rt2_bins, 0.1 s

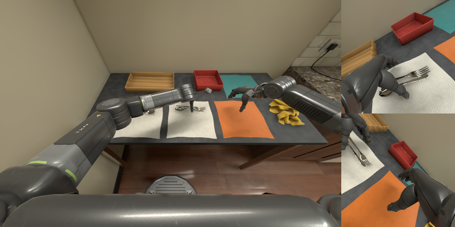R 506 -373 112, 0 0 -100, 97 26 0, 92, tips 15 -5 124, 21 102 125, 4 102 125, -13 103 122, -28 102 104. L 556 -132 50, 0 -23 -97, -100 1 0, 95, tips 15 7 124, 21 -102 125, 4 -103 126, -12 -103 122, -28 -102 104. Base. Head 0 53. Camera 68 -4 592, 60 0 -80, 0 -100 0

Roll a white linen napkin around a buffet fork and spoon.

0 131 132 128 128 128 128 73 128 129 128 128 124 128 128 126 128 128 126 128 128 128 128 129 132 129 129 128 127 60 128 128 128 128 132 128 128 130 128 128 130 128 128 128 128 128 128 128 128 128
